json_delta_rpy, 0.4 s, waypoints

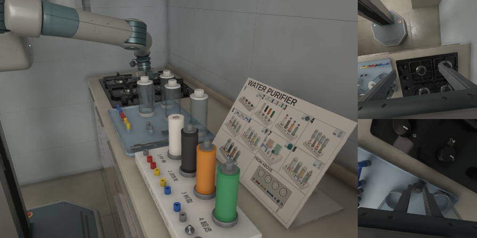R 603 125 36, 5 -14 -99, 94 34 0, 33. L 381 416 452, 0 0 -100, 0 100 0, 128. Base. Camera 239 -1180 532, 34 85 -40, 93 -38 -1

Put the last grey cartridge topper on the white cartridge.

{"right": {"position": {"x": 0.4, "y": 0.5, "z": -0.5}, "rotation": {"roll": -0.1, "pitch": 0.1, "yaw": 0.0}, "grip": 0.00}, "left": {"position": {"x": 0.1, "y": 0.1, "z": -0.1}, "rotation": {"roll": 0.1, "pitch": -0.1, "yaw": 0.0}}, "base": {"forward": 0.1, "left": 0.1, "turn_left": 0.0}}
